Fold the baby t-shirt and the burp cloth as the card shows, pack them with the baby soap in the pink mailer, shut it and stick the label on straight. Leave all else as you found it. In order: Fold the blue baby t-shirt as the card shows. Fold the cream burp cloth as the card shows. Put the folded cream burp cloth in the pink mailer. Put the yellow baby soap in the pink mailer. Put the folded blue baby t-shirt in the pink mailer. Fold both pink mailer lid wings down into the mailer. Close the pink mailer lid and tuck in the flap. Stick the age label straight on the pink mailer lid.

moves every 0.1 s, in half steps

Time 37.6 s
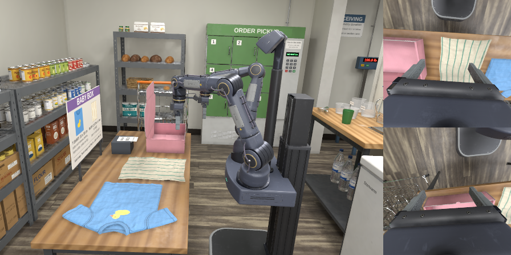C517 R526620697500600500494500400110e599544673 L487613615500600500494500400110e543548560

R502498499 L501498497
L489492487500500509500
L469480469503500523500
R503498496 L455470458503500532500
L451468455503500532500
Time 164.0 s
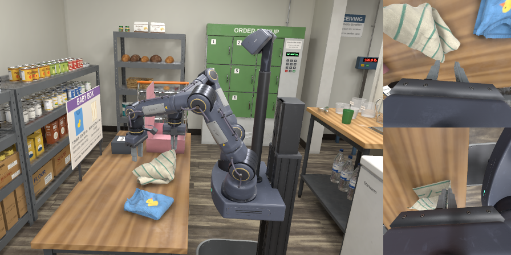C517 R483635587500600500600500497003e526552648 L442633553500599512461511409036e510554511

R538496499 L510504551490472498500
R538496499 L510504551490472498500
R539496498 L510504551491472500500
R539496498 L509504549491472500497
R538496499 L509504549492472497500
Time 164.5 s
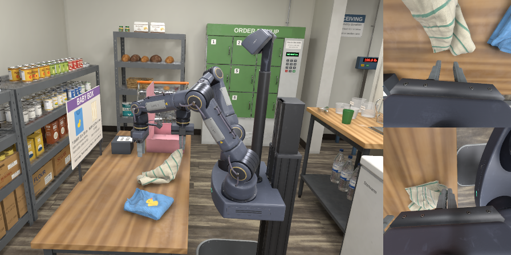C517 R492634587500600500600500497003e533549648 L444635565499600504485504401030e509554523

R535496498 L509504549492472497500
R523498497 L508502530496482500500
hold
L501498497500500500500
hold
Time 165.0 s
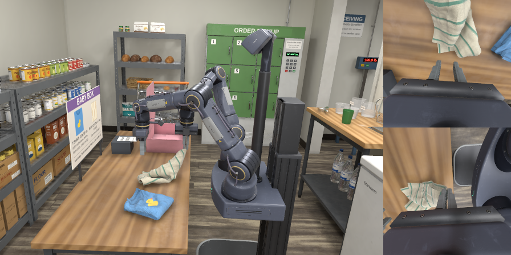C517 R497634587500600500600500497003e536548649 L445635572500600500498500400030e508556529

hold
hold
hold
L502500499
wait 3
L504528503500496500500
L506556508500492500500
L506568513500490500500
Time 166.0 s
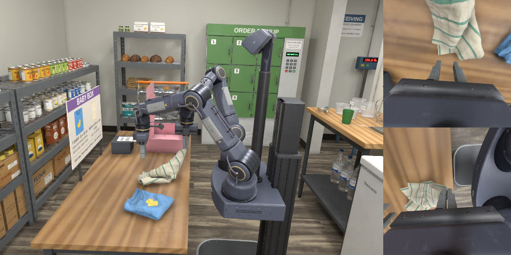C517 R497634587500600500600500497003e536548649 L445642573500600500501500400030e506557531

L506566513500492500500
L506566513501492502500
L505562511501492502500
L505548506500494500500
L504532503
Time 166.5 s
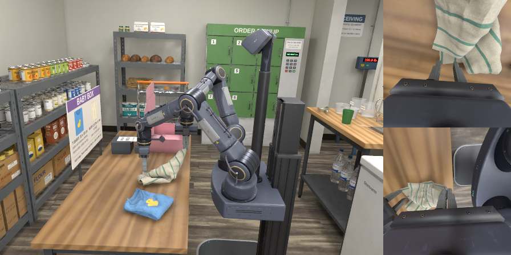C517 R497634587500600500600500497003e536548649 L447659576500600500508500400030e502562536

L502524499
L501520497
L502516499
L502508499
L502504499
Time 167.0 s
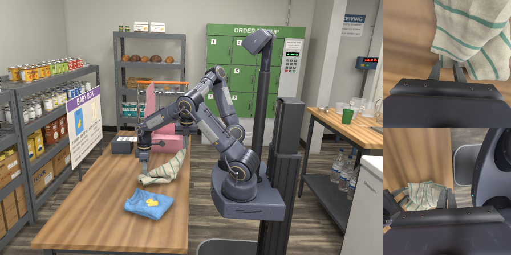C517 R497634587500600500600500497003e536548649 L447664576500600500508500400030e500563537

L502504499
L502504499
L502504499
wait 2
L501502497500500500495
L500502496500500500490
